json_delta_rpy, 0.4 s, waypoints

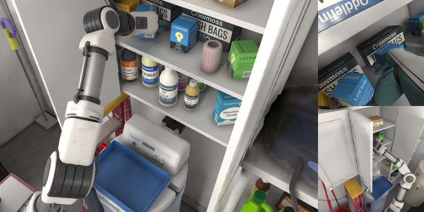R 851 -167 1521, 68 49 -54, 58 -81 0, 86, tips 15 -4 124, 21 97 126, 4 97 125, -12 98 122. Camera 168 -639 1991, 59 36 -73, 53 -85 1

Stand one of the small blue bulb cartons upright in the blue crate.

{"arm": {"position": {"x": 49.2, "y": 23.7, "z": -13.3}, "rotation": {"roll": 0.4, "pitch": -0.8, "yaw": -0.5}, "grip": 0.88, "thumb": {"thumb_x": 0.3, "thumb_y": 0.4, "thumb_z": -0.6}, "index": {"index_x": 0.0, "index_y": 0.4, "index_z": -0.3}, "middle": {"middle_x": 0.0, "middle_y": -0.1, "middle_z": 0.0}, "ring": {"ring_x": 0.0, "ring_y": -0.2, "ring_z": 0.0}}}
